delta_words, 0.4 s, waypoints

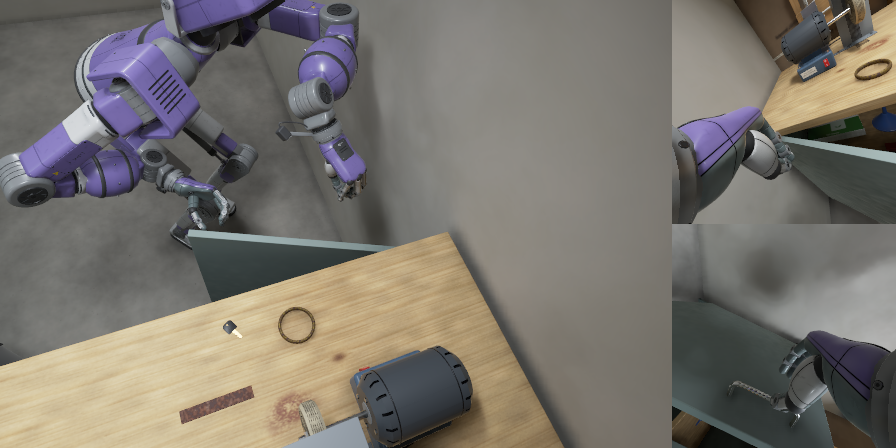R -194 1053 560, 37 21 -91, 93 0 38, 34, tips 15 23 124, 21 71 125, 4 71 125, -13 72 122. L 123 802 519, 12 99 -12, -70 17 69, 0, tips 13 -40 124, 22 -48 125, 4 -50 125, -12 -51 122. Camera 1712, 12 87 48, 99 -13 0

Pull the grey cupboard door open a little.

R right 32 down 17 near 70 close 3t500501500i500499500m500498500r500497500 L right 0 tipaway 0t501497499i501497501m500501500r500499500
